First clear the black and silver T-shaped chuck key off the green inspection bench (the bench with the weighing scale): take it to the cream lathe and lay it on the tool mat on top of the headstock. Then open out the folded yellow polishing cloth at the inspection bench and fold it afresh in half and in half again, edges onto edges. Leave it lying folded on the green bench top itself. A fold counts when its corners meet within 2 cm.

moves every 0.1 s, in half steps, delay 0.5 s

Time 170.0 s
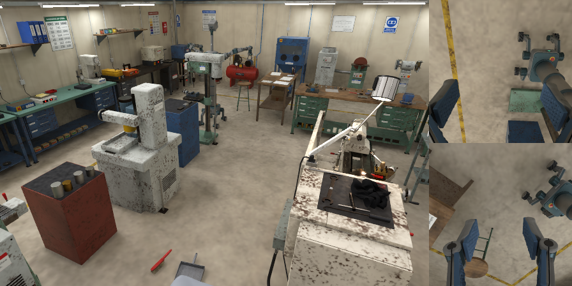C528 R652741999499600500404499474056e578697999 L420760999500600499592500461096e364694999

B501561500
B501558500
B501555500
B501553500
B500551500
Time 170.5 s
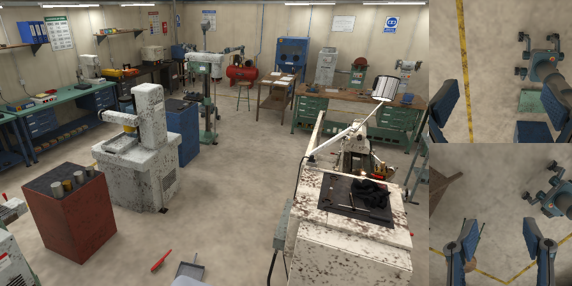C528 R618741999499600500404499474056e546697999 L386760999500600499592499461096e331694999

B500548500
B501545500
B501541500
B500538500
B500535500
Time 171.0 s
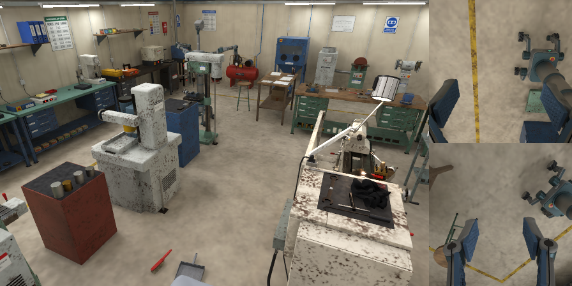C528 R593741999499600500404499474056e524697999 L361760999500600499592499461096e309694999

B501532500
B501528500
B500525500
B500521500
B500518500
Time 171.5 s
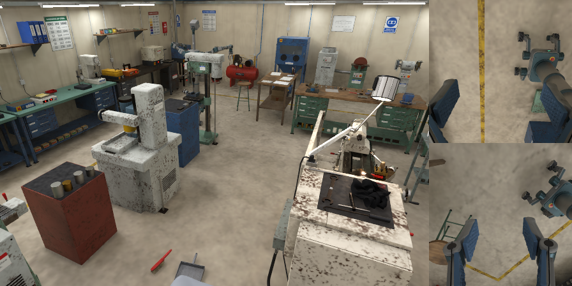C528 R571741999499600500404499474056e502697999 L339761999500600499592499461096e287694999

B500514500
B500510500
B500506500
B500503500
B499502501
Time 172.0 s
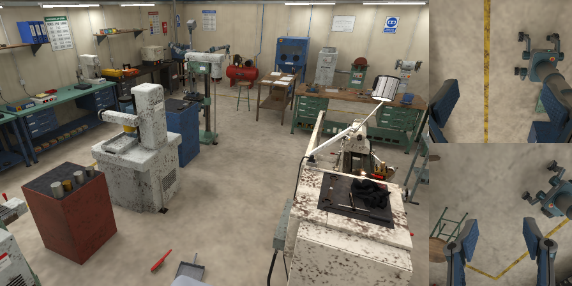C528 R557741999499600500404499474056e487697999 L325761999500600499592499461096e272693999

B497503502
B495506503
B492510504
B490513505
B487516506
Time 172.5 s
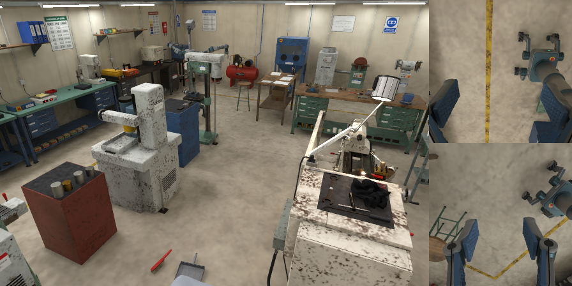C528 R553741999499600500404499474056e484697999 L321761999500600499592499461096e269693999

B484518508
B482521509
B480523510
B477525512
B475527513
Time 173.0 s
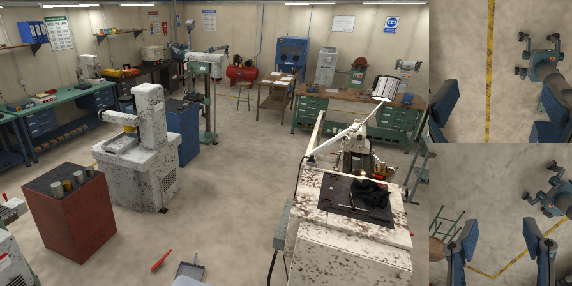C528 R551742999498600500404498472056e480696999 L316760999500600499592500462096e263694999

B473530514
B471533515
B469536516
B467538517
B465540518
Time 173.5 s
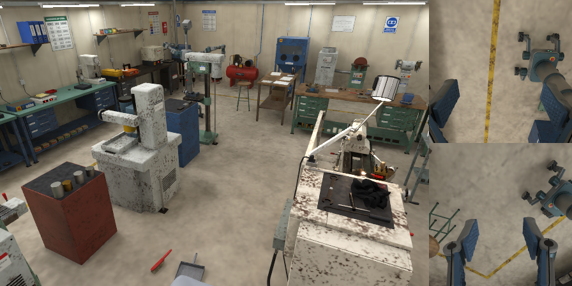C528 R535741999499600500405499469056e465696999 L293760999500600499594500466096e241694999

B463542518
B461544519
B459546521
B458547522
B456548522
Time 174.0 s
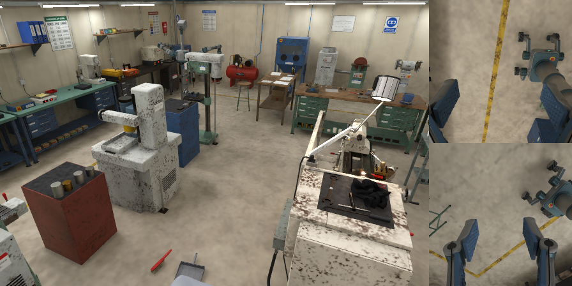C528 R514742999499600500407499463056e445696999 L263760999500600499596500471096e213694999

B455550522
B454551523
B453553524
B452554524
B451555524
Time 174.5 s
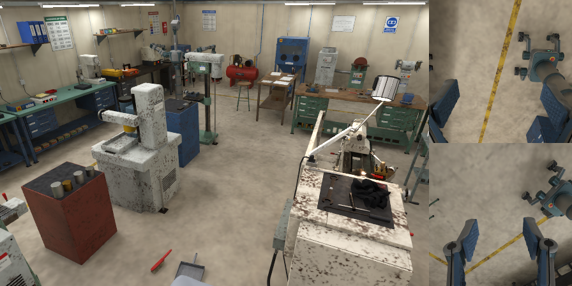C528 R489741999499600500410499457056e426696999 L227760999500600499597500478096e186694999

B450555525
B449556526
B449556526
B449557526
B449557526
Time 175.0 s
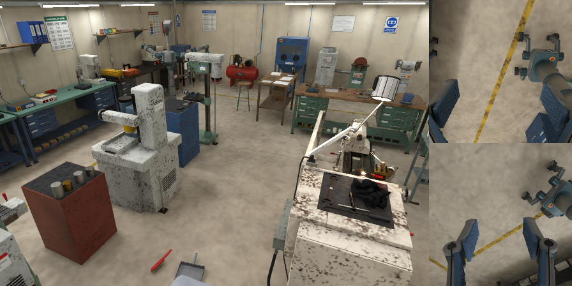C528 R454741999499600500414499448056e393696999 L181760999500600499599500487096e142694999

B449557525
B449557525
B448557526
B449557526
B450556525
